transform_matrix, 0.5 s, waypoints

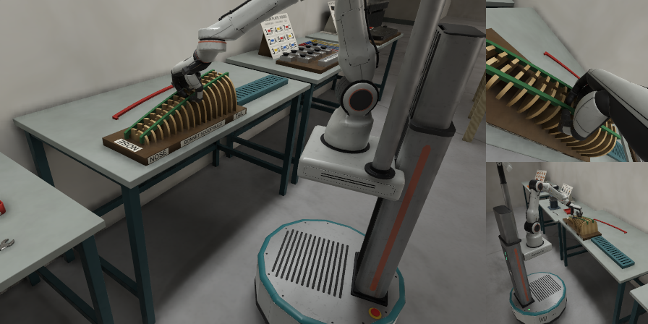R 645 56 927, 0 -26 -97, 95 -30 8, 7, tips 24 46 155, 25 87 157, 9 62 105, -14 57 93, -31 56 83. Base. Camera 56 1118 1381, 28 -81 -51, -93 -35 6
matrix: 0.315 0.949 -0.003 0.645 0.916 -0.305 -0.260 0.056 -0.248 0.079 -0.966 0.927; gripper: 0.007; thumb: 0.024 0.046 0.155; index: 0.025 0.087 0.157; middle: 0.009 0.062 0.105; ring: -0.014 0.057 0.093; little: -0.031 0.056 0.083
base: 0.000 0.000 0.000

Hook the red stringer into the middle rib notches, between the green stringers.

matrix: 0.320 0.947 -0.011 0.645 0.913 -0.311 -0.264 0.066 -0.254 0.074 -0.964 1.054; gripper: 0.013; thumb: 0.024 0.042 0.155; index: 0.024 0.091 0.157; ring: -0.014 0.058 0.094; little: -0.030 0.055 0.085
